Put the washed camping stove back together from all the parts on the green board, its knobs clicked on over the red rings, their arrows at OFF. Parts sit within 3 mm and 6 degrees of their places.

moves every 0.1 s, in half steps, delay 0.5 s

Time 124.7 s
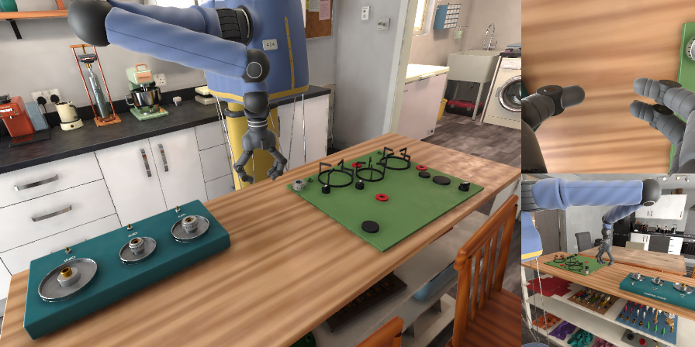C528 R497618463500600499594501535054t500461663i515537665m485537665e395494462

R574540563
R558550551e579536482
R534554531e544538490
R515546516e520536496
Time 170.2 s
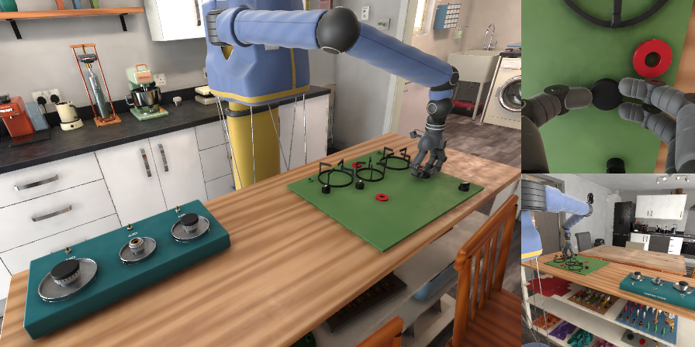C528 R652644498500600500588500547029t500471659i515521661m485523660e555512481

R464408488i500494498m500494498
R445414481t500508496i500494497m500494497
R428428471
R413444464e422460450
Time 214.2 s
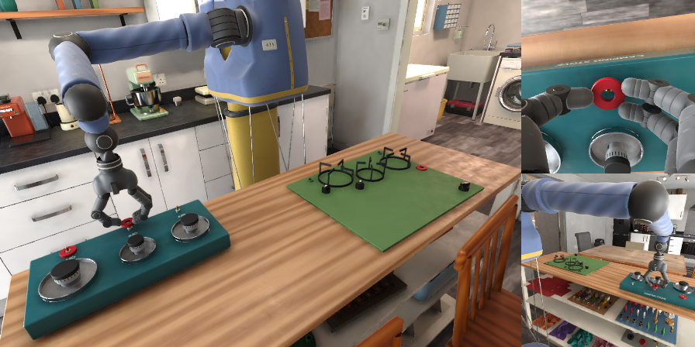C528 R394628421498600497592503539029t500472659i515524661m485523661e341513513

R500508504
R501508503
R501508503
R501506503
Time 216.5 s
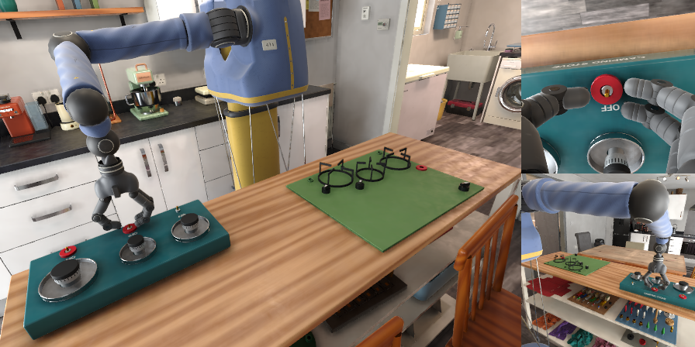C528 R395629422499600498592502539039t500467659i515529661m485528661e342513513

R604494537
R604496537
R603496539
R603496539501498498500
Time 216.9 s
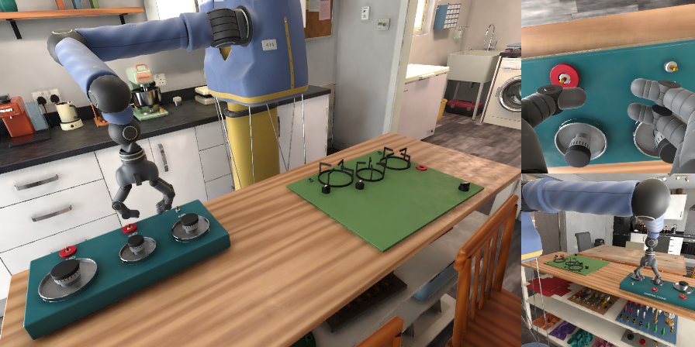C528 R412624428499600499592501539048t500464658i515534660m485534660e344511508

R604496537
R604496537e557484443
R602496537e560484442
R604496537501498498500e567484441
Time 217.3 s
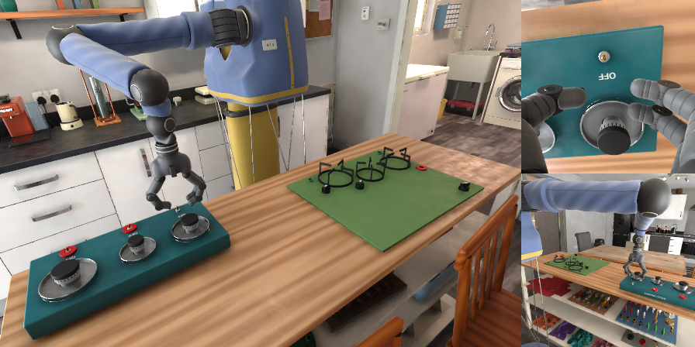C528 R434623435499600499592501540047t500464658i515534660m485534660e352508498

R603498539e572482441
R603496539e581482440
R603496539e584486442
R602496537500498500500e588490444
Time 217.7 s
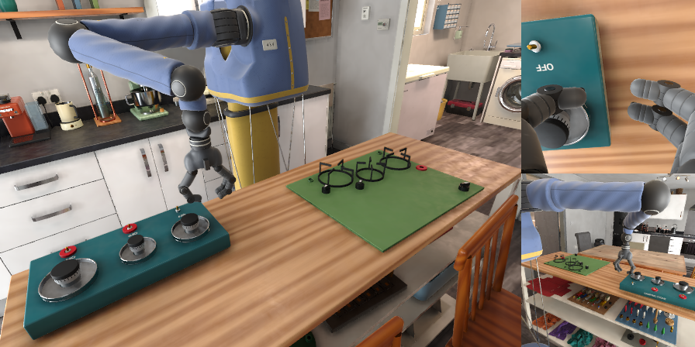C528 R456623443499600499591501541047t500464658i515534660m485534660e363505485

R604496537e589490447
R603498539e593496451
R603496539e596494454
R604498537501498498500e596496459
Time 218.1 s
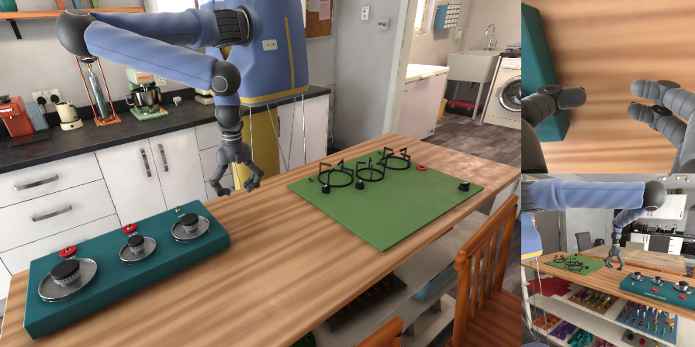C528 R478624451500600500591500541047t500464658i515534660m485534660e380500471

R604496537
R603498539
R603496539498498499500e606502472
R604496537e606502476
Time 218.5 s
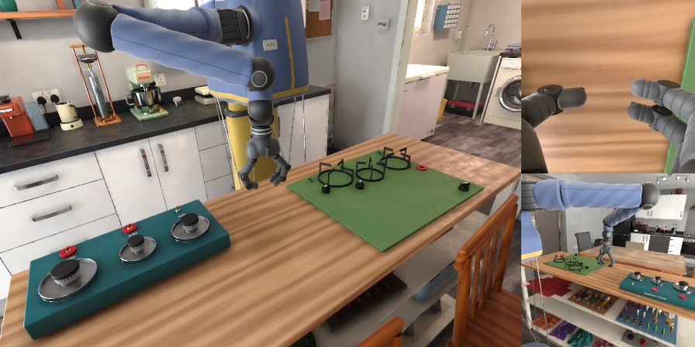C528 R500623459499600500591501542047t500464658i515534660m485534660e401498459

R602496537e603504482
R602498537e603504486
R603498539501498498500e604504491
R603496539e605504496
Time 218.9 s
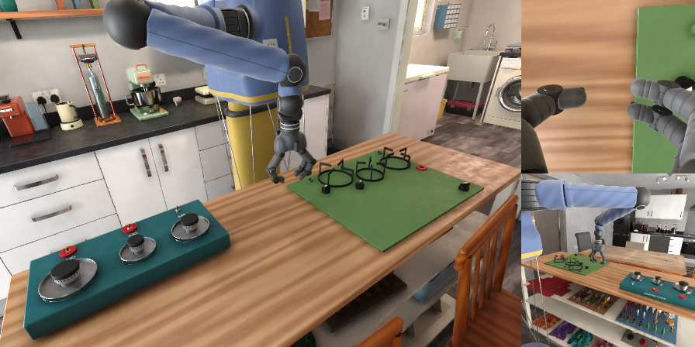C528 R523623466500600500590500543047t500464658i515534660m485534660e425497450

R603496539e607508501
R604498537e608508506
R604498537500498500500
R603496539
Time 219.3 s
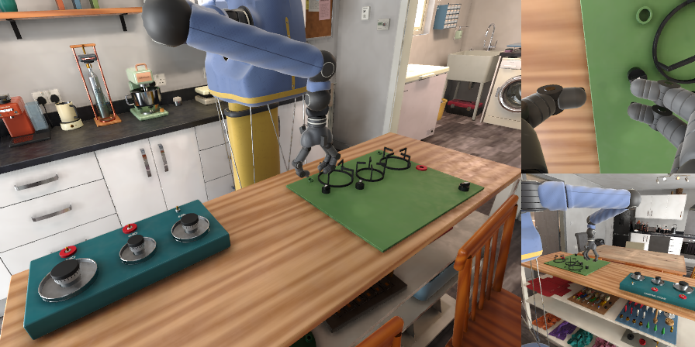C528 R545623474500600499590501543047t500464658i515534660m485534660e450497446

R601498538
R602496537e595504520
R603498539499498497500e598502526
R603498539e597498530
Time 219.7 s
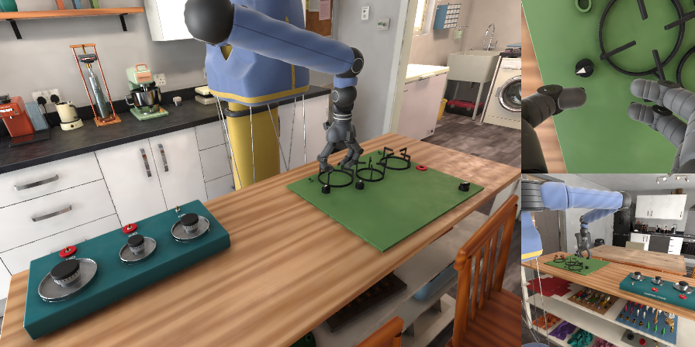C528 R567624482500600500590500544047t500464658i515534660m485534660e474497446

R603498539e601494538
R602496537e598496541
R602496537e594506544
R604496537499498497500e588510543
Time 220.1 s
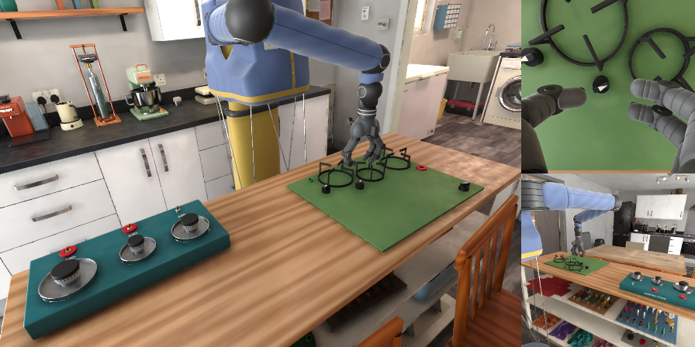C528 R592623490499600500589501545047t500464658i515534660m485534660e503499452

R603504539e588520548
R601506538e589520555
R599514537e588522558
R599520537e586526562
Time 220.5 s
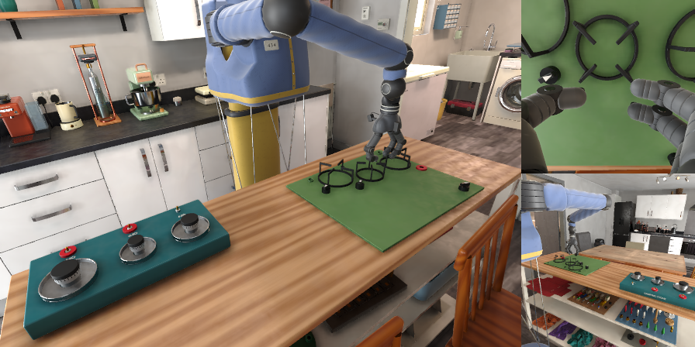C528 R611624497499600500589501546047t500464658i515534660m485534660e519498458

R594534535
R582550532498498499500
R557554520
R530552512
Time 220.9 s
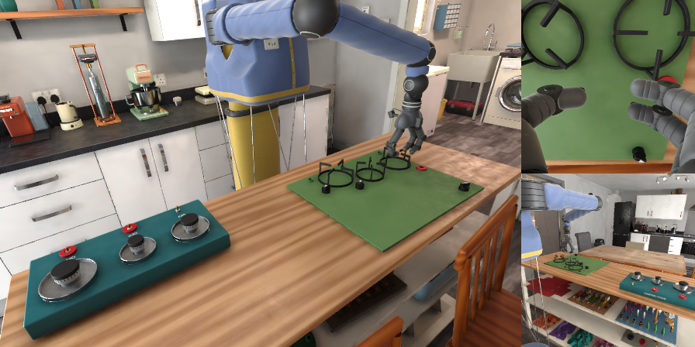C528 R633624505499600500589500547047t500464658i515534660m485534660e539500469

R509542504
R499528502
R497512501
hold
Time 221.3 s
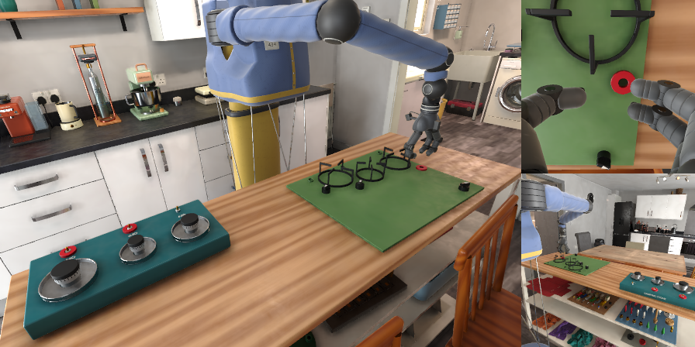C528 R653632512499600500588501547047t500464658i515534660m485534660e557507482

hold
hold
hold
R497498501
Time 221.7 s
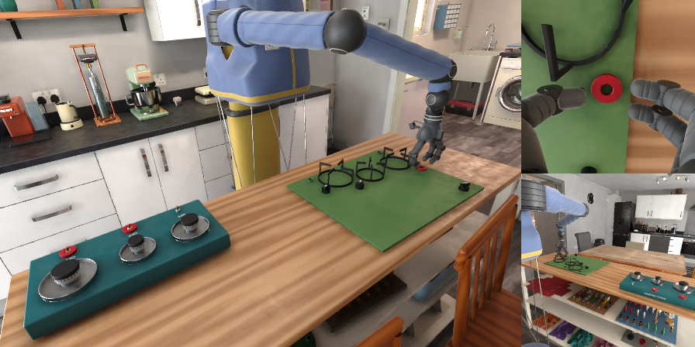C528 R657641514499600500588501547047t500464658i515534660m485534660e561513487

R497500501
hold
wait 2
R499504502t500504500i500495500m500495500
R499510502e504504506
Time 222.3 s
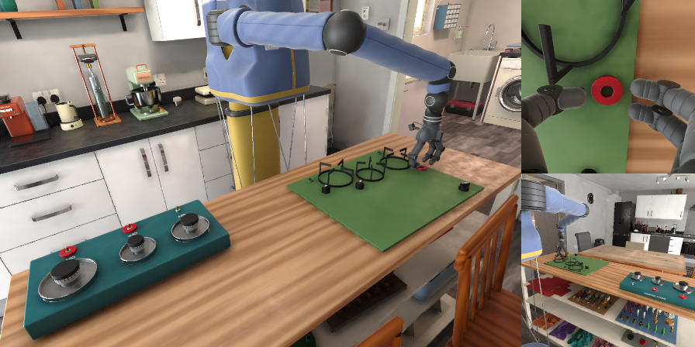C528 R657642514500600500588500547047t500464658i515534660m485534660e561514486

R498512504m500495500
R501510503t500506500i500495500m500495500
Rm500495500
Ri500495500m500495500
Rt500503500i500495500m500495500
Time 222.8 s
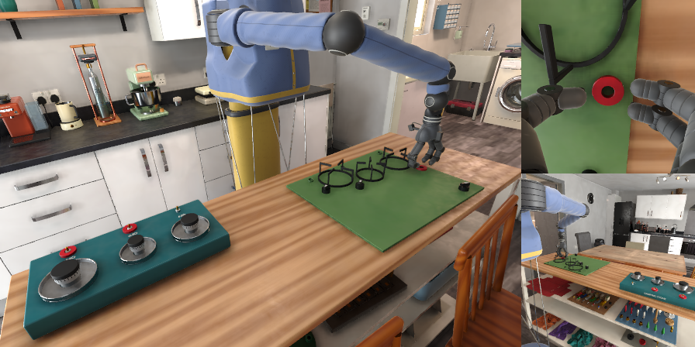C528 R657642513500600500588500547046t500465658i515533660m485534660e561514486

R499498502m500499500
Rt500499500i500499500
Rt500501498i500498498m500497498
Rt500504498i500496498m500496498
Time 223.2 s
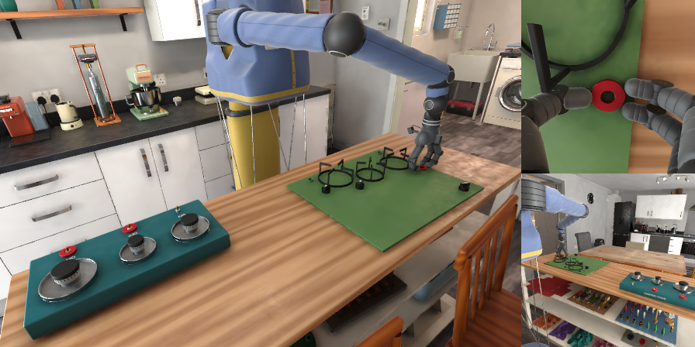C528 R657645514500600500588500547033t500471658i515527660m485527660e561515487

Rt500505498m500496498
R499494502t500506498i500495499m500495499
R499480502
R499462502i500494498m500494498
R493438501
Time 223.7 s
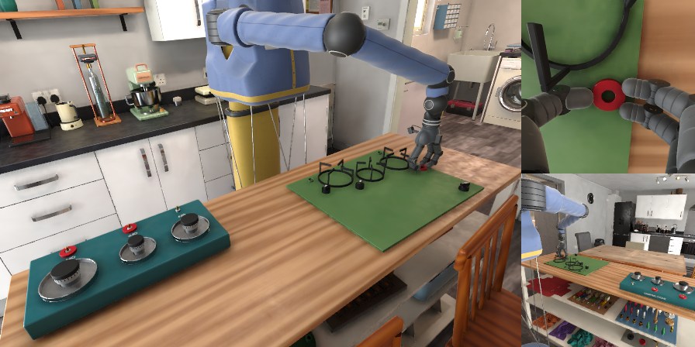C528 R657645514500600500588500547030t500472658i515524660m485525660e561515487

R481420498
R457414489e460446462
R433424482e445428452
R412446477e435426450
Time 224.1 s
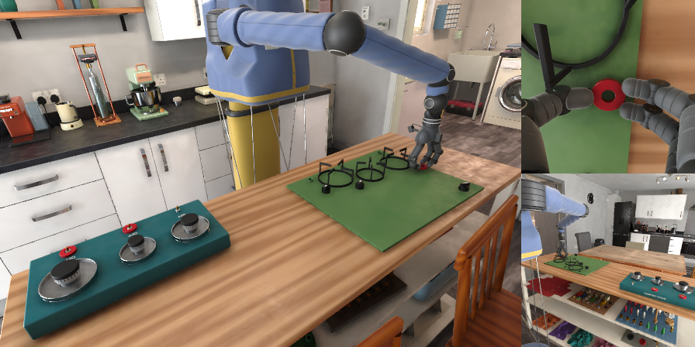C528 R657643513500600500588500547030t500472658i515524660m485524660e561514487

R400468473e427446448
R394486471e420476445
R395494469e415488445
R393498470
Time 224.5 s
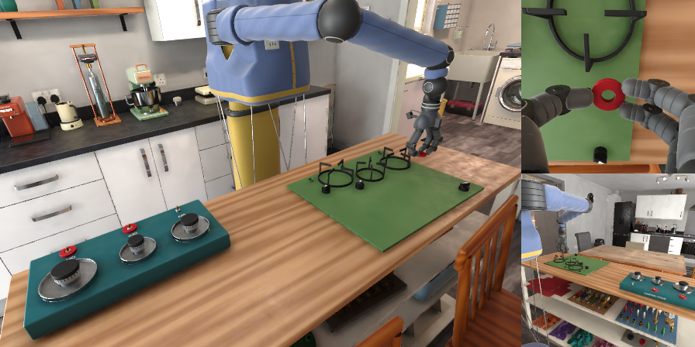C528 R651627512500600499588500547030t500472659i515524660m485524660e555505481

R392500472
R394500473
R394498473e410494460
R394498471e409488464
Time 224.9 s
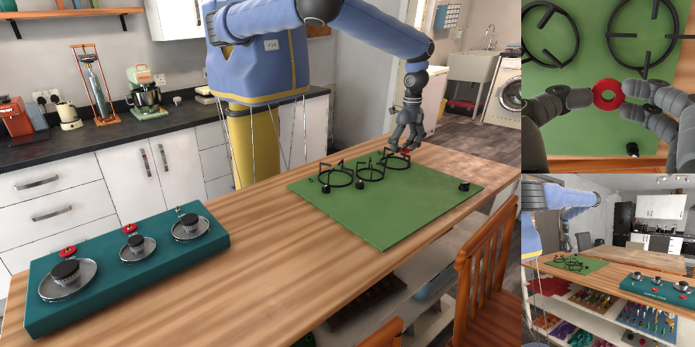C528 R630621505501600499588500547030t500472659i515524660m485524660e539492470

R394498471499500502500e405492467
R396500472e405498471
R394498471e401494476
R394498471e394502477
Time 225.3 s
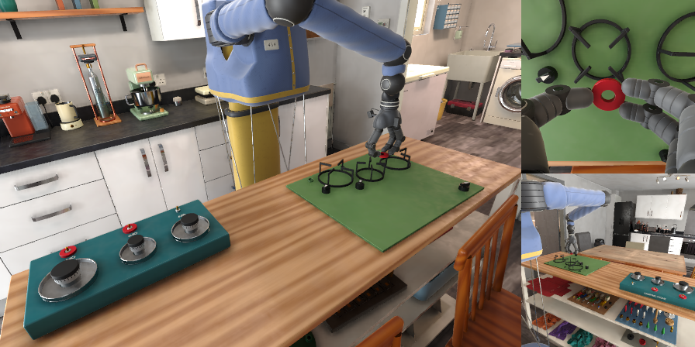C528 R607621498501600499588500547030t500472659i515524660m485524660e519491458

R394498471e387518478
R394496471
R396498472
R395498473498500504500
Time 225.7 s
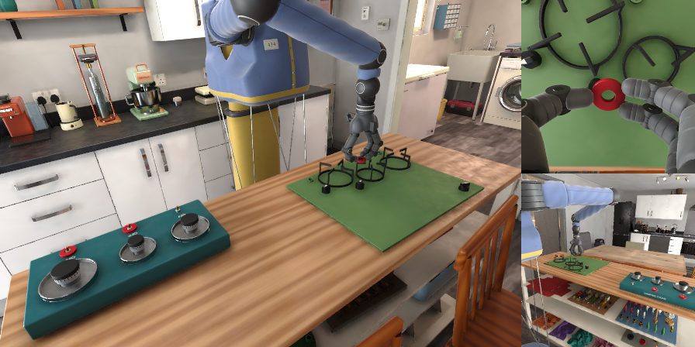C528 R584621491501600499588500547030t500472659i515524660m485524660e499489451

R394498473e392498500
R394498471e383496505
R396496472e382500511
R394498473e380506517
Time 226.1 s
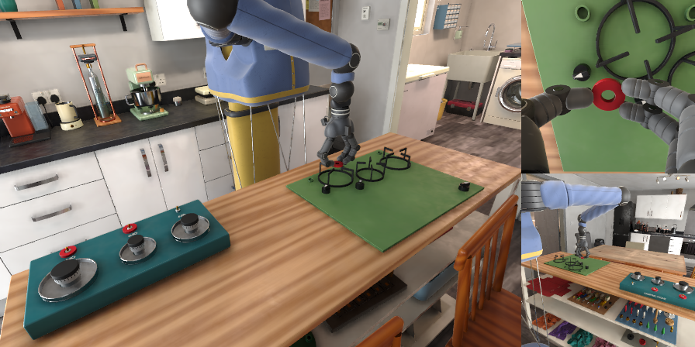C528 R561621484501600499588500547030t500472659i515524660m485524660e474490447

R396498472e375506521
R394498471e376508529
R395498473e376508535
R395498473e379514541
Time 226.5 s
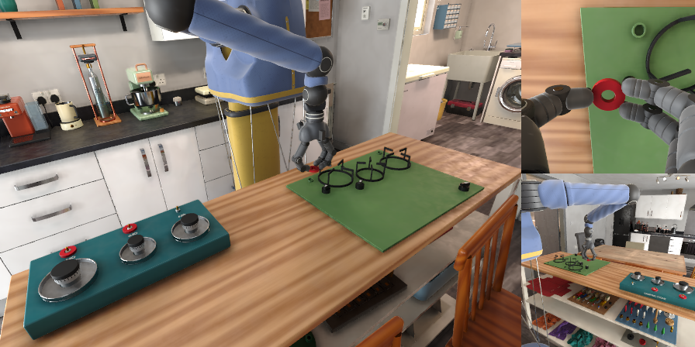C528 R538621477500600498588501547030t500472659i515524660m485524660e450489447

R396496472e379514547
R394496471e382516553
R394498471e387516558
R396496472
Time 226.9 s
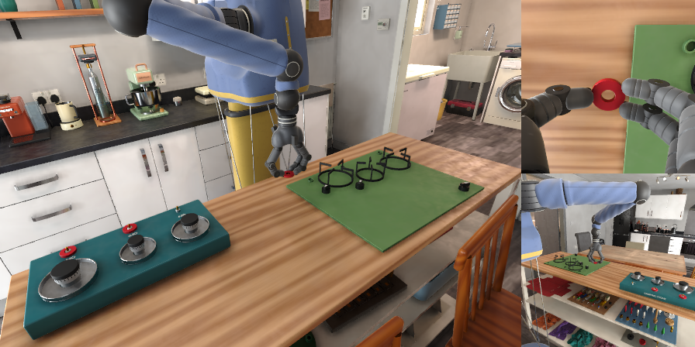C528 R515621471500600498588501547030t500472659i515524660m485524660e424490451

R396498472
R394498471
R394498471
R396498472
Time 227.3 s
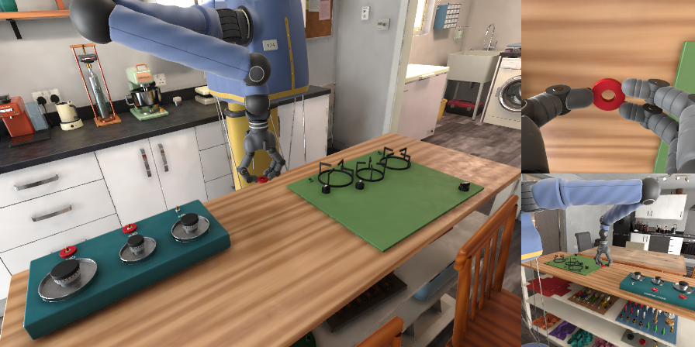C528 R493621464500600498588501547030t500472659i515524660m485524660e397493461

R396498472
R396496472
R395498473
R396502472
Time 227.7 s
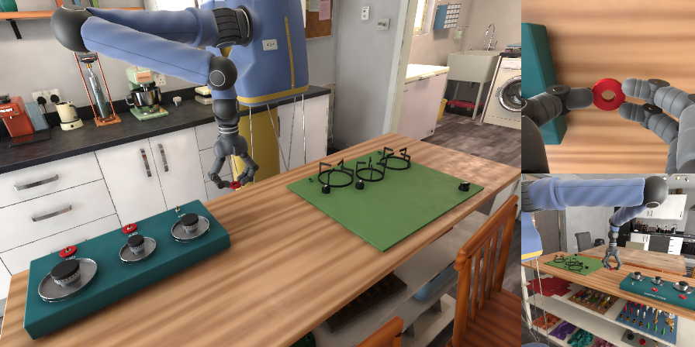C528 R467621456500600498588501547030t500472659i515524660m485524660e369500480

R401506471
R418514477
R441518486
R469520495
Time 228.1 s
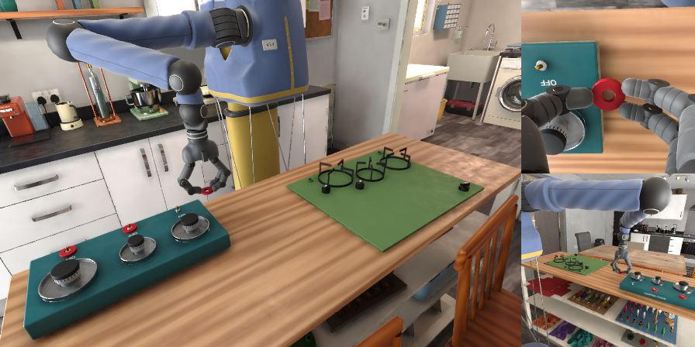C528 R447621450500600498588501547030t500472659i515524660m485524660e356505493

R490518498
R501510503
hold
Ri500494497m500495499
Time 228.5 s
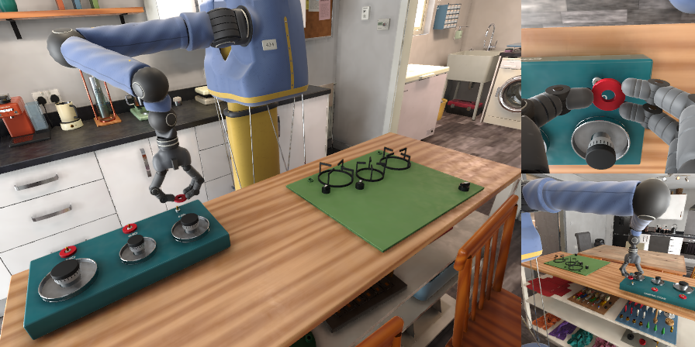C528 R428624444500600498588501547030t500472659i515524660m485524660e345511507

R501496503
hold
hold
R504496502
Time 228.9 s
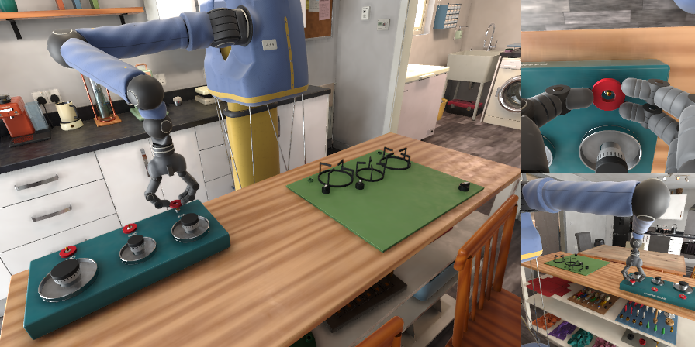C528 R425628443499600498588502547030t500472659i515524660m485524660e344511508

hold
R503496504
hold
hold
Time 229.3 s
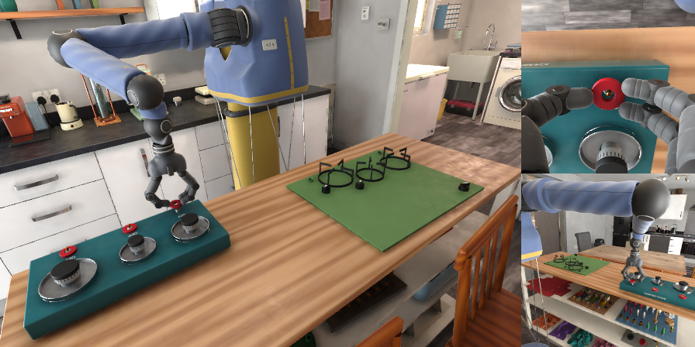C528 R425627443499600497588502547029t500472659i515524660m485524661e344511508

R501496503
R502496501
R503498499
R503502499
R502506501
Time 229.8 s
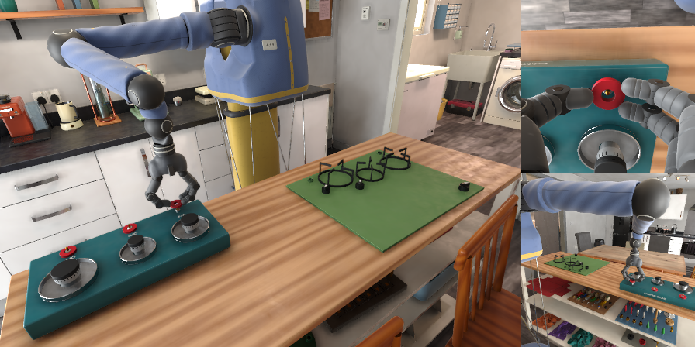C528 R425627443499600497588502547029t500472659i515524660m485524661e344511508

R501506503
R499508502
R499508502
R500508504
R500508504
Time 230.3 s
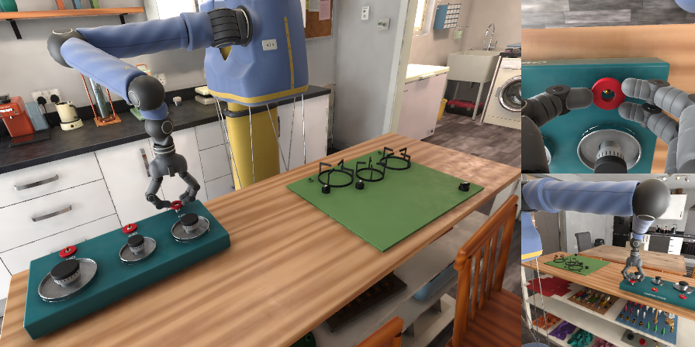C528 R426628443499600498588502547029t500472659i515524660m485524661e345511507

R501508503
R501508503
R499508502
R499504502
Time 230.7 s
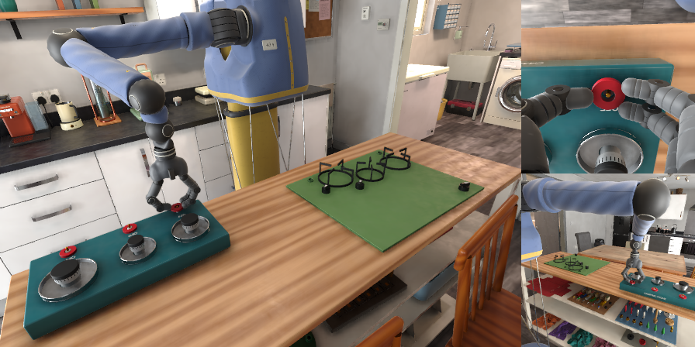C528 R426631442499600498588502547029t500472659i515524660m485524661e345511507

R501500503
R501496503
hold
hold
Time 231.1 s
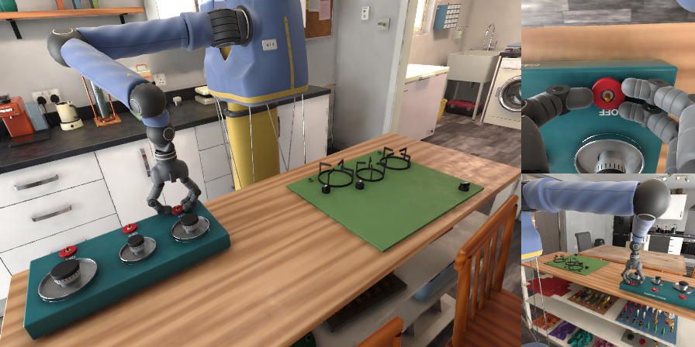C528 R426633443499600498588502547029t500472659i515524660m485524661e346511506

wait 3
Rt500504498i500496498m500497498
R501494503t500501500i500499500m500499500
Rt500499500i500501500m500501500
R501492503t500497500i500503500m500503500
R500488504t500496500i500504500m500504500
R500484504t500498500i500504500m500505500
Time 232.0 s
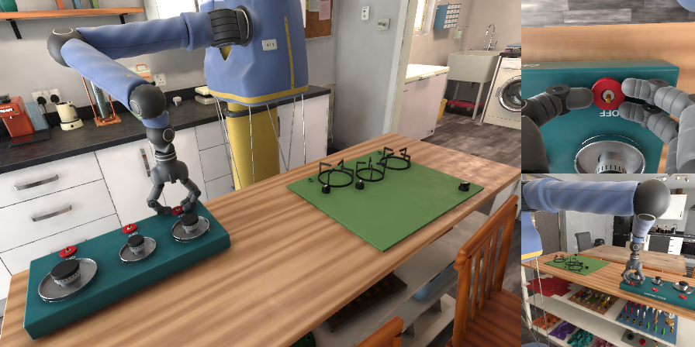C528 R426633442499600498588502547029t500472659i515524660m485523661e346511506

R501480503
R502478501t500501500m500502499
R501484503
hold
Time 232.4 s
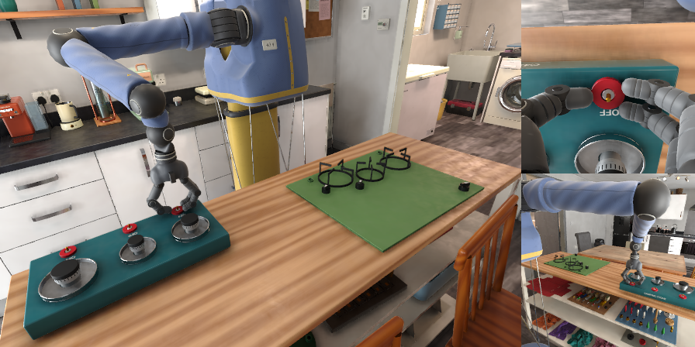C528 R426633442499600497588502547033t500470659i515525660m485525661e345511506

hold
hold
R507482503t500501500
R515468507t500503499i500498499m500498499
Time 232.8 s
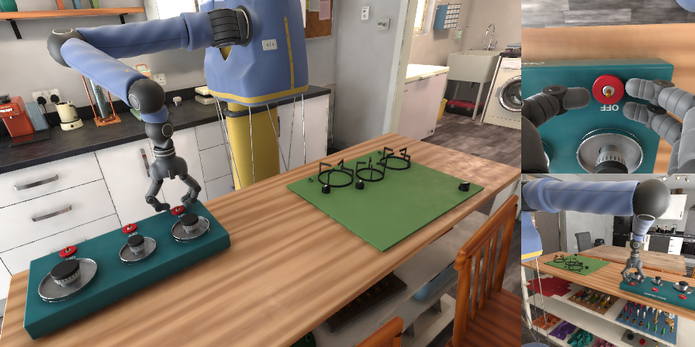C528 R425629442499600497588502547037t500469659i515529660m485529661e345511507

R543468516503500499500t500504500i500497500m500497500
R573476527503498499500t500501500i500499500m500499500
R595486533503496499500t500503499i500498500m500498500
R604490537503494499500t500499500i500499500m500500501
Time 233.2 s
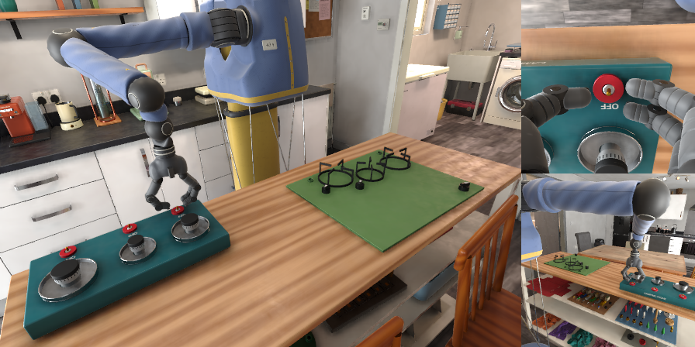C528 R425629443499600498588502547037t500469659i515529660m485529660e345511507

R608492539503492499500t500501499i500498499m500498499
R607494541501490498500t500501500i500498500m500497500
R605496540501488498500i500499500m500498500
R605496540500488500500t500503499i500497499m500497499
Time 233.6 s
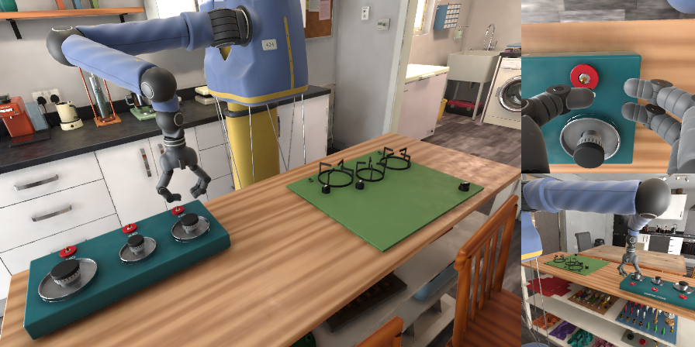C528 R437623446499600498588501548032t500472659i515527660m485527660e348509503

R606496538500490500500t500500501i500499500m500499500
R606498538501490498500t500502500i500498500m500498500e592466430
R606496538501488498500t500499501i500501501m500500501
R606494538501488498500
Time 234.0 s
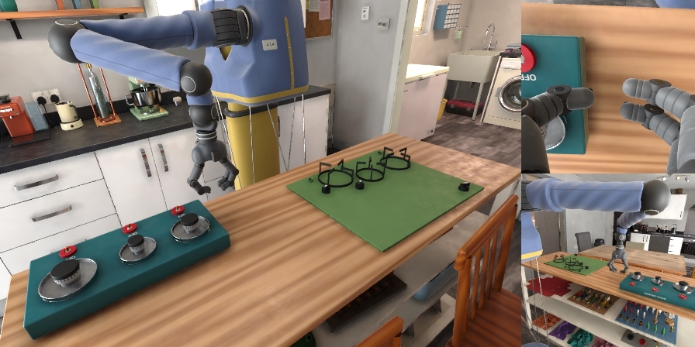C528 R459623454500600499585501553029t500474658i515525659m485525660e360506488

R605498540501490498500
R606496538500490500500m500501500e608488444
R606496538500490500500e612486449
R608496539501490498500e612496457
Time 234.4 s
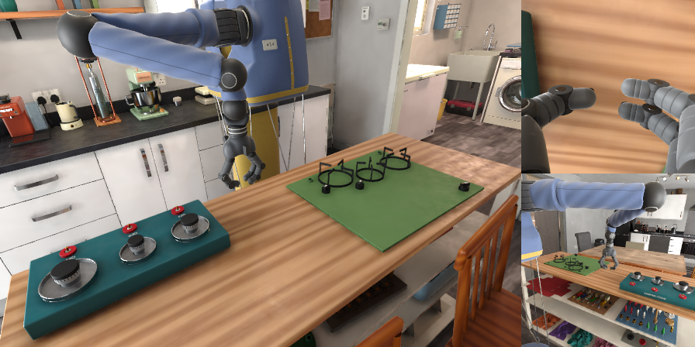C528 R482623462500600499580501560025t500475658i515523659m485523660e379502472

R607498541501490498500e610500463
R605498540500488500500e613498466
R606496538500488500500e616498473
R606498538501490498500e615500481
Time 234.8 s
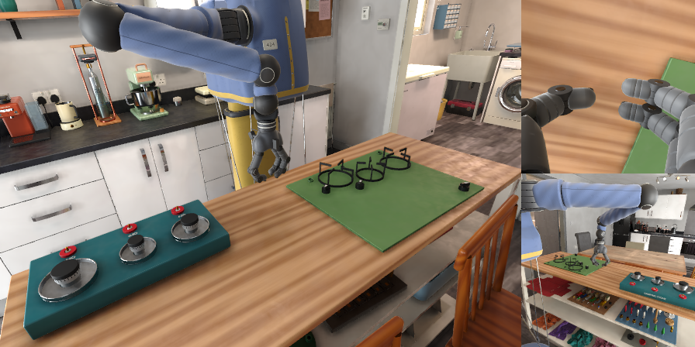C528 R504623470499600499575501566027t500474659i515524660m485524660e403498458

R606498538501490498500
R606498538499490497500
R605500540498488499500
R606500538500490500500e610508500
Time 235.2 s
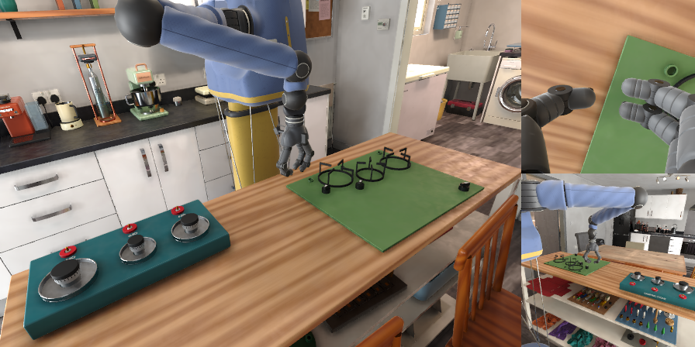C528 R530623479499600500568501573027t500474659i515524660m485524660e437496448

R606502538501492498500e611504508
R601506538499494497500
R584510533498496499500
R561520526500498500500
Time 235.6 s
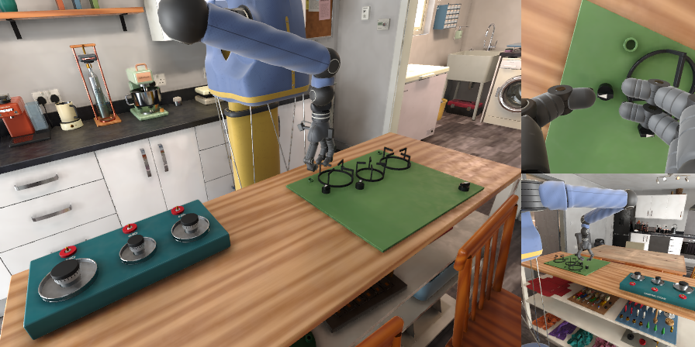C528 R550623486500600500563500577027t500474659i515524660m485524660e457496446

R535518514
R511518505
R499512502
hold
